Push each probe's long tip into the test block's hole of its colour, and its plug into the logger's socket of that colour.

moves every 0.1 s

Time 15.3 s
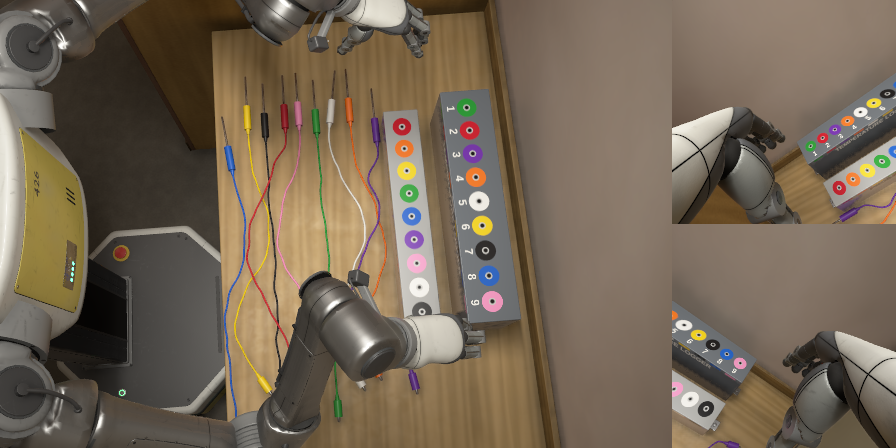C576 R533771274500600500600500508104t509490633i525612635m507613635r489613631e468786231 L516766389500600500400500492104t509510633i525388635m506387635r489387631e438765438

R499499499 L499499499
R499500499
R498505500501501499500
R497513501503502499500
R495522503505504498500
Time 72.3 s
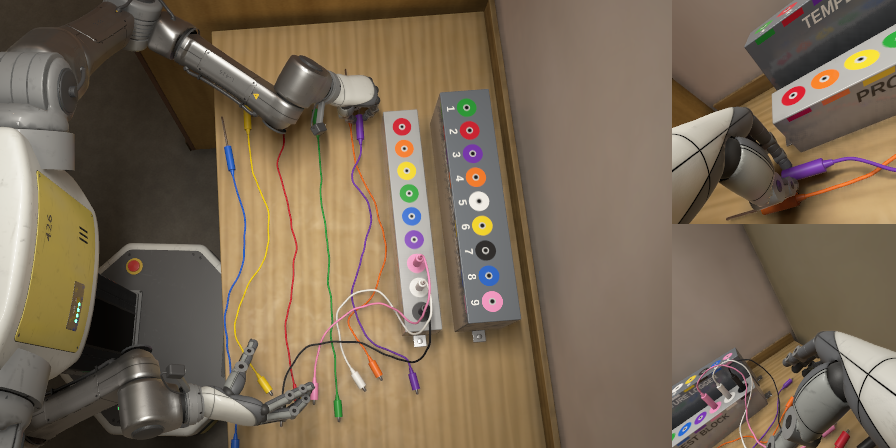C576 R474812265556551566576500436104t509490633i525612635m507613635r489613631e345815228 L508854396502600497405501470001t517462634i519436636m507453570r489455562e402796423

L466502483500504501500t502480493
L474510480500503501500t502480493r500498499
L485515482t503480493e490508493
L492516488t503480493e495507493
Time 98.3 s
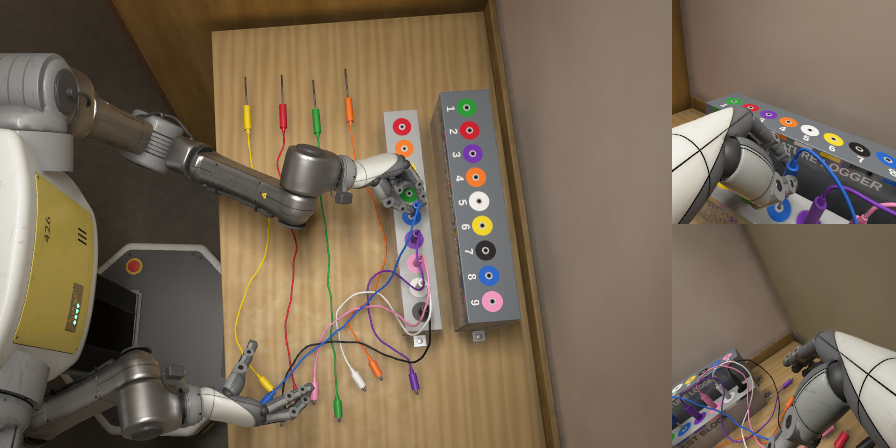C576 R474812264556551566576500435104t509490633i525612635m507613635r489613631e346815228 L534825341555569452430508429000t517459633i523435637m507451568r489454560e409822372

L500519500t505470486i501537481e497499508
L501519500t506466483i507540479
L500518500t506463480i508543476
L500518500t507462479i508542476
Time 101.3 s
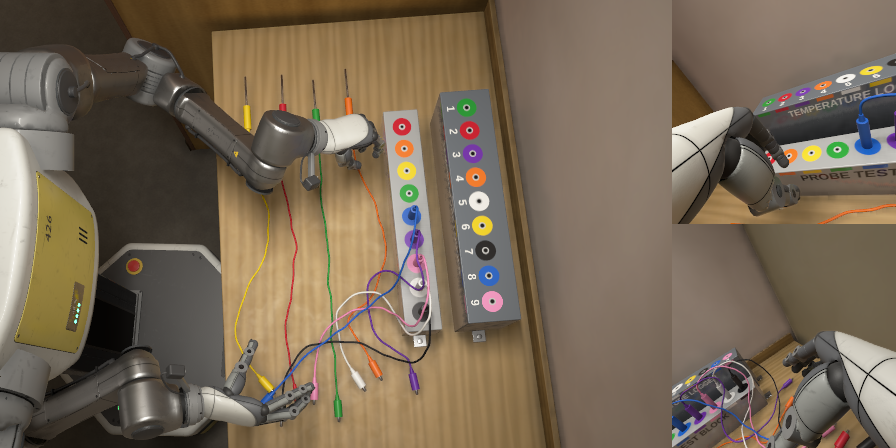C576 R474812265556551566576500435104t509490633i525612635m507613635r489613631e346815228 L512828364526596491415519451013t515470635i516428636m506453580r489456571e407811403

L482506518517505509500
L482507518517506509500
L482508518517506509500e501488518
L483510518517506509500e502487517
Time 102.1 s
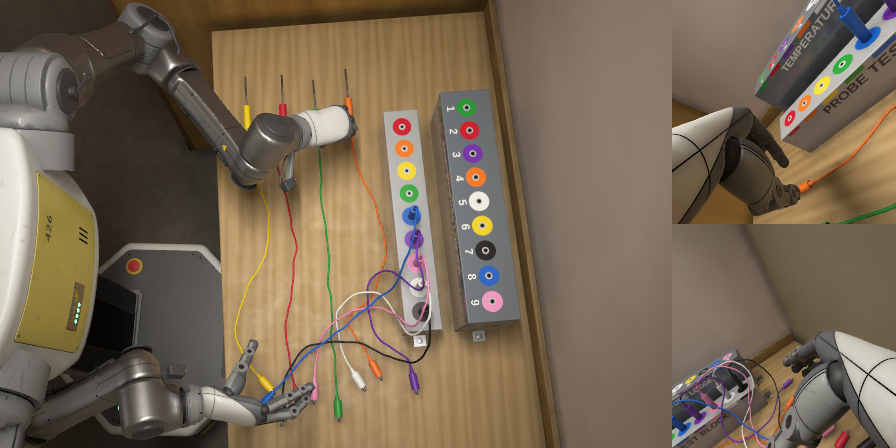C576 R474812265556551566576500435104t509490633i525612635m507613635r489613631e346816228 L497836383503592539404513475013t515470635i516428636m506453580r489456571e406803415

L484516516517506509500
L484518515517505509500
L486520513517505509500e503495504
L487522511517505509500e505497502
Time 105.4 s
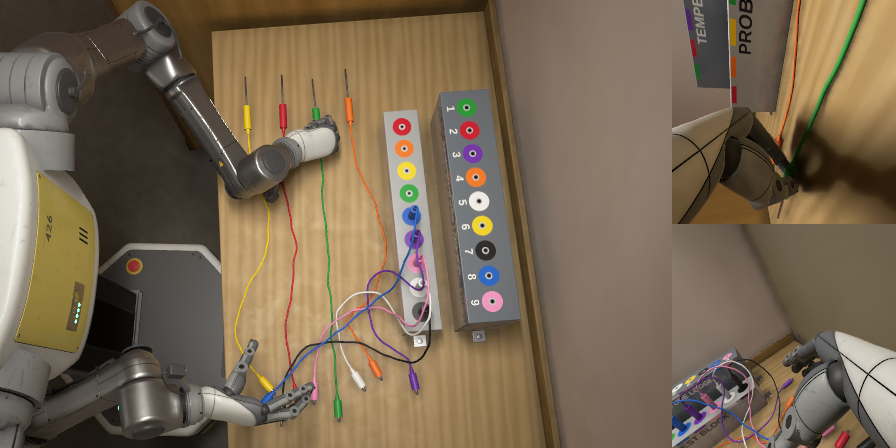C576 R474812265556551566576500435104t509490633i525612635m507613635r489613631e346816228 L488860393494569572400500492001t516462634i517437635m507453575r489456566e406802415

L501477498499499500500t501483494i503517493m500500497r500499497
L504470495496498498500t501487496i502514495m500500497r500499497
L508467492492497496500t501486496m500500497r500499497
L511467491487495494500t501486496m500500497r500499497
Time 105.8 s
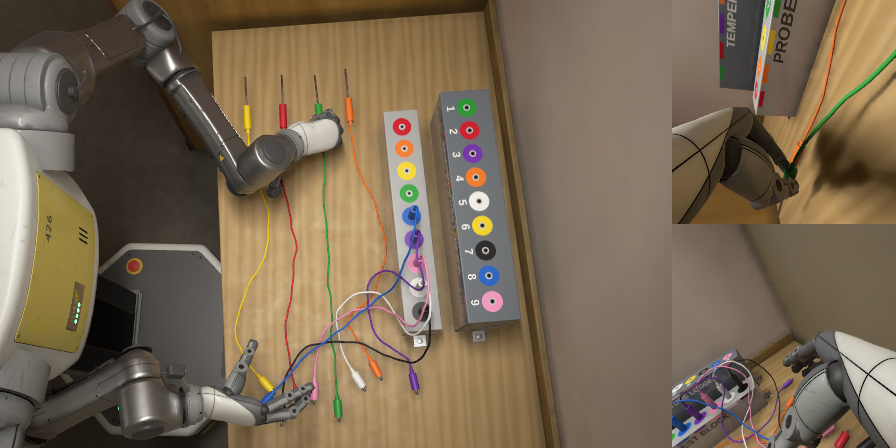C576 R474812265556551566576500435104t509490633i525612635m507613635r489613631e346816228 L491848391495575566401503489002t516463635i517437636m507453571r489455562e407801417

L513469489484494493500t501486495m500500497e503497501
L514471488483494492500t502483494i503517494m500499498r500499499e503499500
L514472488483493492500t501485495i502515495m500499498r500499499e504501498
L514473487483493492500t501486496i502514495
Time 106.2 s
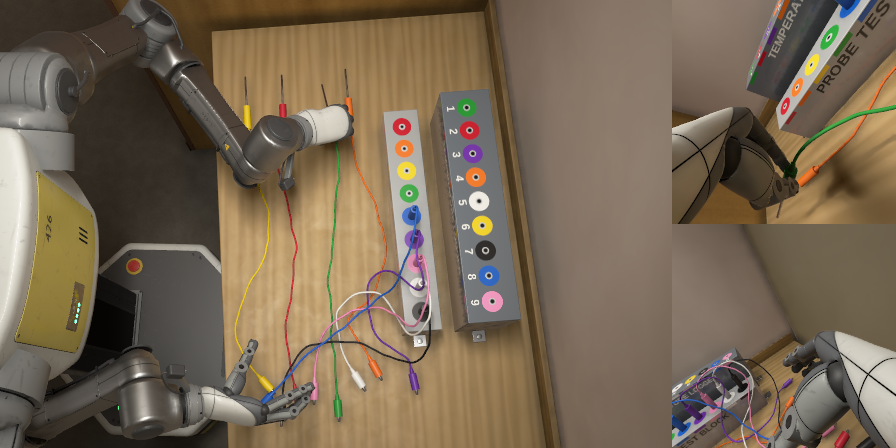C576 R474812265556551566576500435104t509490633i525612635m507613635r489613631e346816228 L497837386498589545403509478002t516463634i517437636m507452568r489454560e408801417

L515473486483494491500t501486496
L516474486483494491500t501486496
L516475486483493492500t501485495
L516475487483493492500t501485495
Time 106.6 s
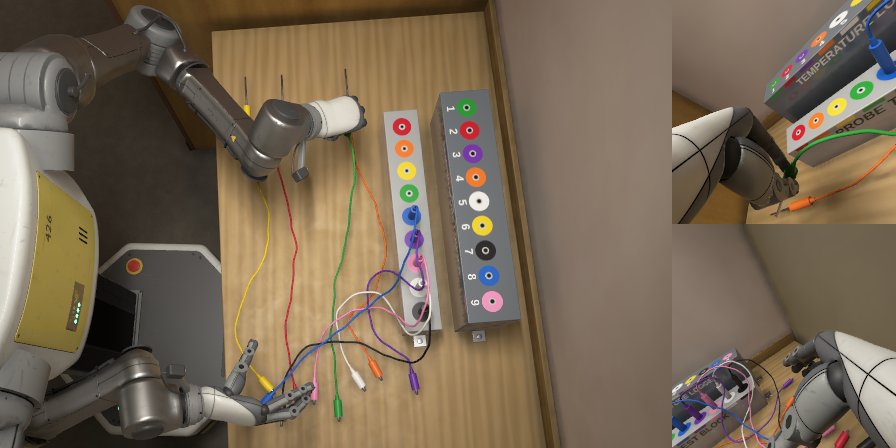C576 R474812265556551566576500435104t509490633i525612635m507613635r489613631e346816228 L504828379506597522407513466003t516463635i517437636m507452568r489453560e410803414

L516476486483494491500t501485495
L516476485483494491500t501486496e507506489
L516477485483494492500t501486496
L517477485483494492500t501486496
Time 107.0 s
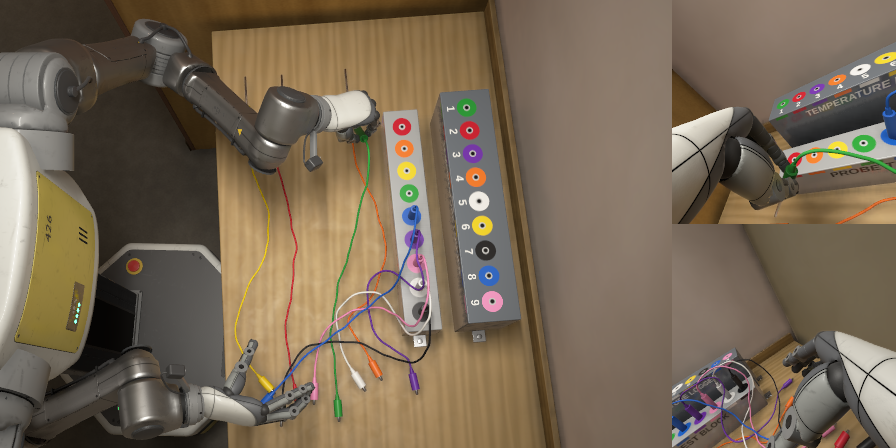C576 R474812265556551566576500435104t509490633i525612635m507613635r489613631e346815228 L511818373517599499412514454003t516463635i517437636m507452568r489453560e413806409

L516479485483493492500t501485495
L517479484483493491500t501485495
L517480484483494491500t501485495
L517481484483494491500t501485495
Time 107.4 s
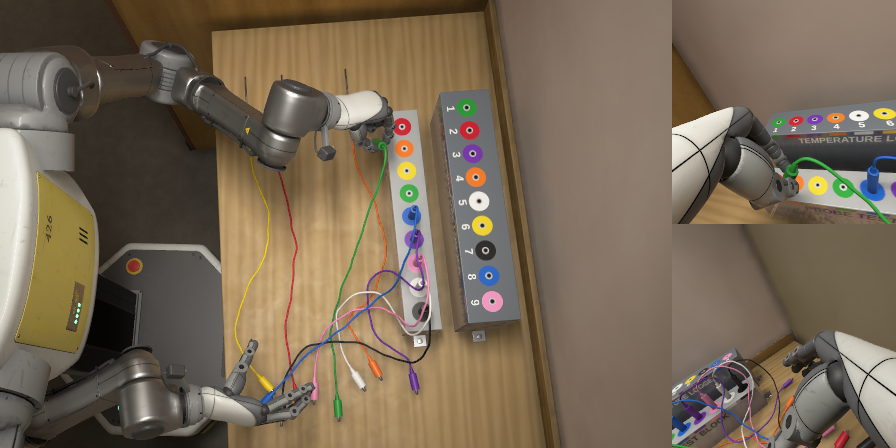C576 R474812265556551566576500435104t509490633i525612635m507613635r489613631e346815228 L519810366529593477418511444003t516463635i517437636m507452568r489453560e416810401

L517482484483493492500t501485495
L518483483483493492500t501482494i503516494e510508478
L519485481483494491500t502480493i504519492
L520488481482494491500t502477492i504522491
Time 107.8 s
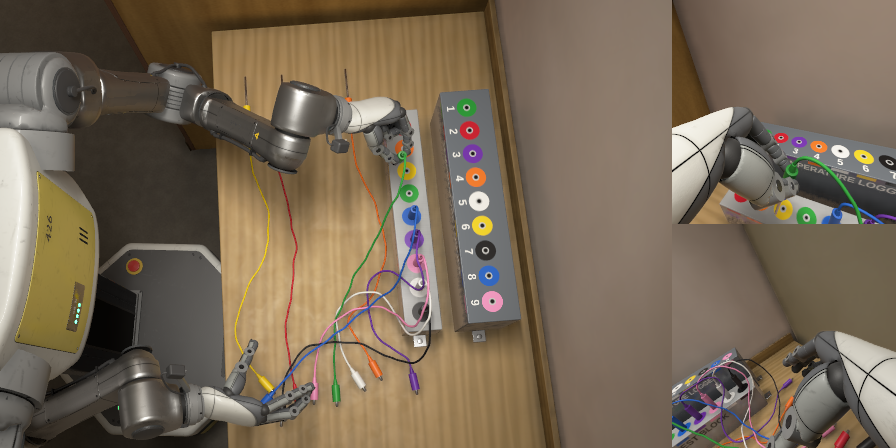C576 R474812265556551566576500435104t509490633i525612635m507613635r489613631e346816228 L528804358542581459425505434002t516463635i519438635m507452568r489453560e420814392

L518497483484494493500t502474490i503524489
L513508486489495495500t502477492i502521491
L507512491494497496500t503474490i503524489
L502507496t502477492i500522491
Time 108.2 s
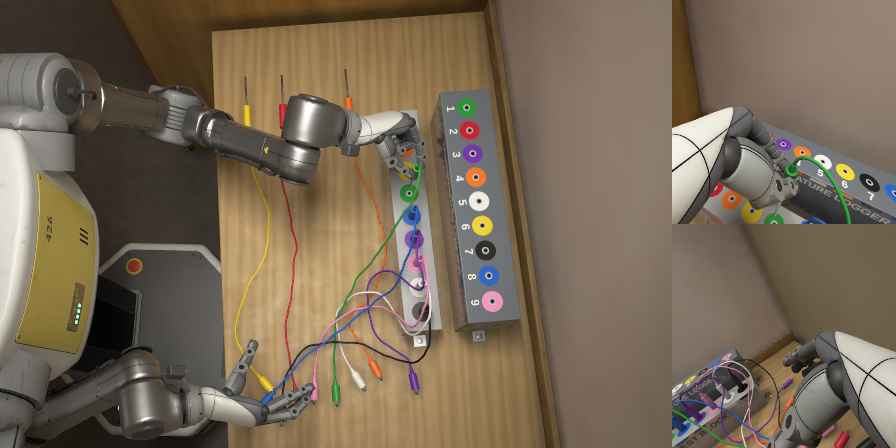C576 R474812265556551566576500435104t509490633i525612635m507613635r489613631e346816228 L534806353549571450429500430002t516463635i517438635m507452567r489453560e419817382

L500501499499500499500t502485495i503514495
Lt501486496i502513496
L499499500t501486495
Lt501486496i502514495
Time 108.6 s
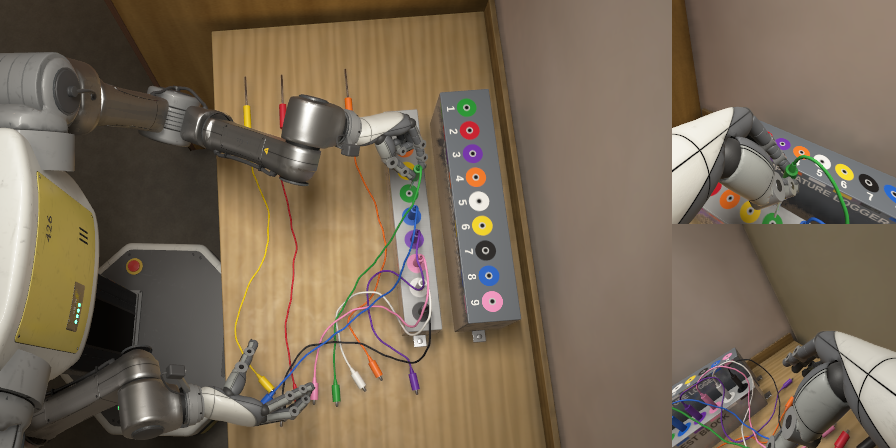C576 R474812265556551566576500435104t509490633i525612635m507613635r489613631e346815228 L534806353549571450429500430003t516463635i517437636m507452567r489453560e418818382

Lt501486496
Lt501486496
Lt501485495
Lt501485495
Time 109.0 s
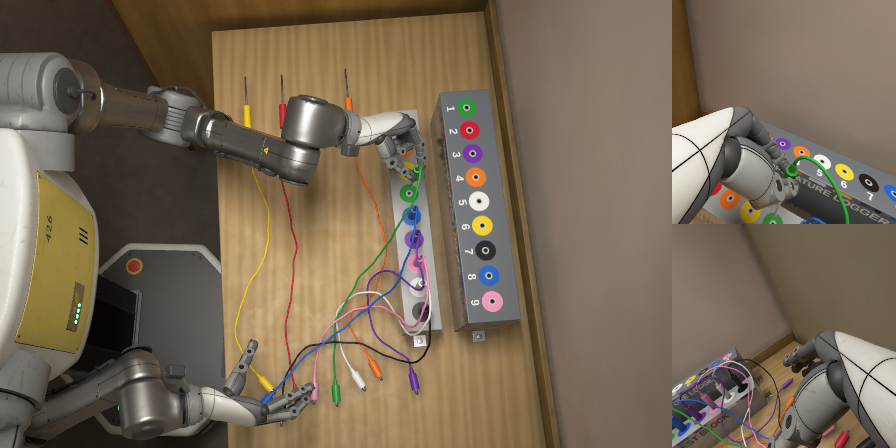C576 R474812265556551566576500435104t509490633i525612635m507613635r489613631e346815228 L534806353549571450429500430003t516463635i517438636m507452567r489453560e418818382

Lt501485495
L499501500t501485496
L499513501499500499500t501485496
L499524501498500499500t501485496
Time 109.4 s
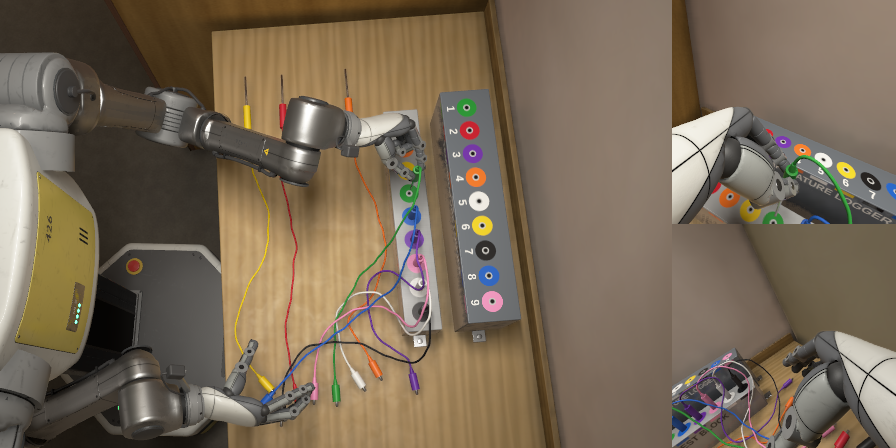C576 R474812265556551566576500435104t509490633i525612635m507613635r489613631e346815228 L534810353550570449429500430003t516463635i517437636m507452567r489453560e417818382

L498522500t502484495i503515495
L498513500t501485495i502514495e493502500
L499507499t501485495e496500502
L499505500t501486496
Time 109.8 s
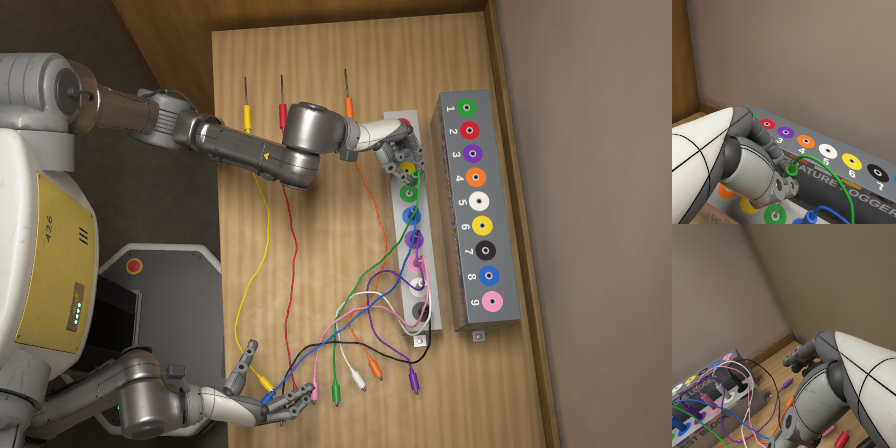C576 R474812265556551566576500435104t509490633i525612635m507613635r489613631e346816228 L534815353550570449429500430003t516463635i517437636m507452567r489453560e413819381

L499502500t501486496
Lt501486496
L499499499t501485495
Lt501485495
Lt501485495
Lt501486496
L499502500t502481493i504519492
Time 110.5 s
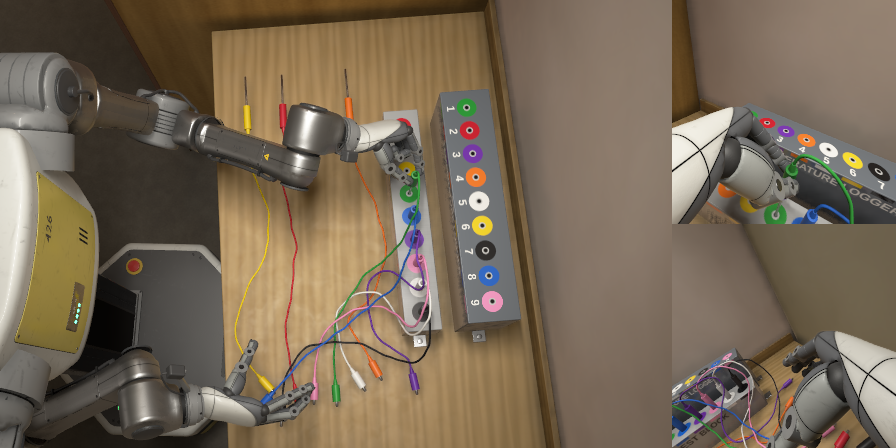C576 R474812265556551566576500435104t509490633i525612635m507613635r489613631e346815228 L534816353550570449429500430003t516463635i517437636m507452567r489453560e413819381

L499507500t502480493i504520492
L499511500t502479493
L499512499t502480493
L499513499t502480493
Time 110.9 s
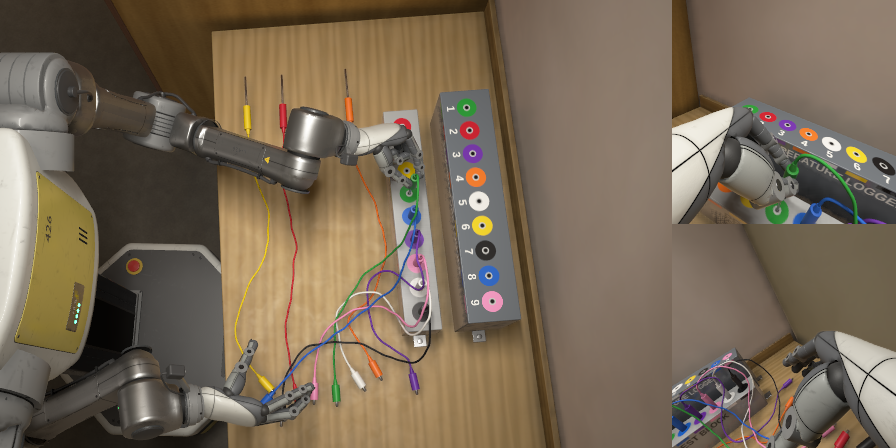C576 R474812265556551566576500435104t509490633i525612635m507613635r489613631e346815228 L534821353550570449429499430002t516462635i520437636m507452567r489453560e411820380

L499513500t502480493
L499513500t502480493
L499515500t503478492i502523490
L499515500t504474490i503526488
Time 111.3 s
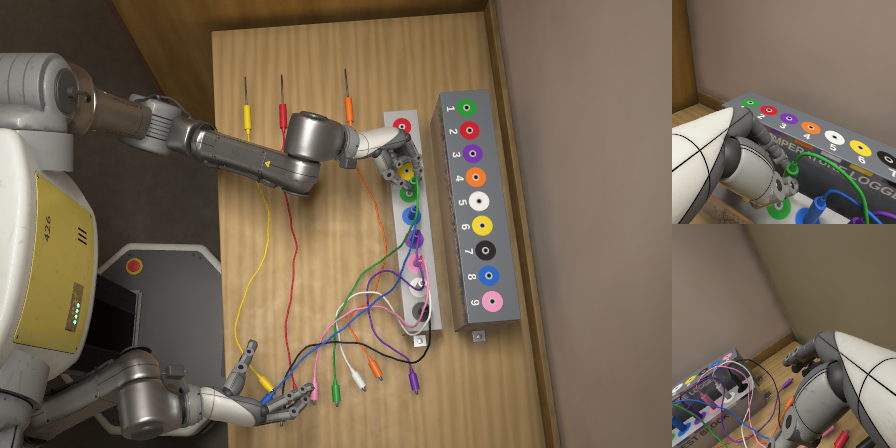C576 R474812264556551566576500435104t509490633i525612635m507613635r489613631e346815228 L534825353550569449429500430002t516462634i517438635m507452567r489453560e409821379

L499518500t504470487i504530485
L500518499t505466485i507533483
L499517499t506463482i508536480
L499517500t506459479i508539477e496501499
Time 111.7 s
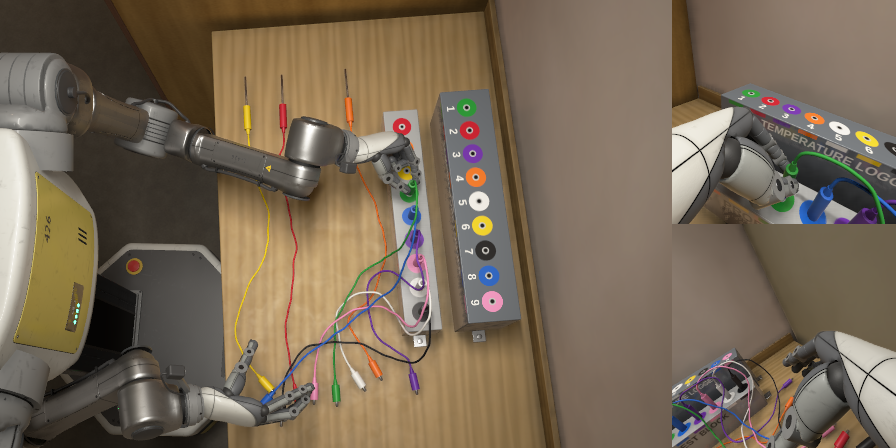C576 R474812265556551566576500435104t509490633i525612635m507613635r489613631e346815228 L534831353550569449429500430001t516462634i517438635m507452567r489453560e407821377

L500517499t506460479e497501499
L501514499t506460479
Lt506460479
L501509500t505459479
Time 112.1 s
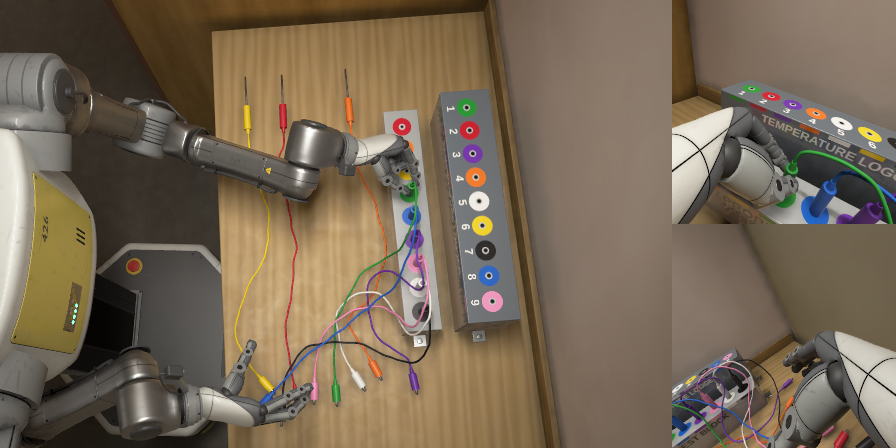C576 R473812264556550566576500435104t509490633i525612635m507613635r489613631e346815228 L534833353551569449429500430001t517461634i517438635m507452567r489453560e406821377

Lt505460479
Lt505460478
L500507500t502478492i503521491
L499503500t500500501i500501500
L499501500t500501500i500499500
L499501500
